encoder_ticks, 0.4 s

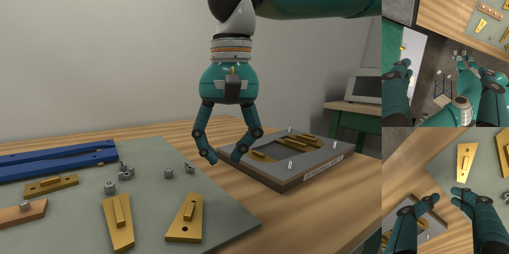R joints 57 92 -46 132 92 -84 17, 334 -315 940, 1 0 -100, 77 64 1, 21, tips 0 -20 145, 12 18 147, -12 18 147. L joints 169 87 -119 93 -48 115 -52, 327 330 1317, 0 0 -100, 0 -100 0, 126, tips 0 75 145, 12 -74 147, -12 -74 147. Torso joints 471. Base. Head -46 16. Camera 173 -67 1070, 67 -69 -28, -72 -70 0
2699,3092,1522,3551,3092,1094,2240,21,0,-20,145,12,18,147,-12,18,147,3974,3035,699,3110,1504,3359,1453,126,0,75,145,12,-74,147,-12,-74,147,471,0,0,2048,1527,2231

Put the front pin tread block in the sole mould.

2773,2906,1470,3555,3027,1010,2484,21,0,-19,145,12,19,147,-12,18,147,3973,3035,698,3110,1505,3358,1452,126,0,75,145,12,-74,147,-12,-74,147,472,0,0,2048,1527,2231
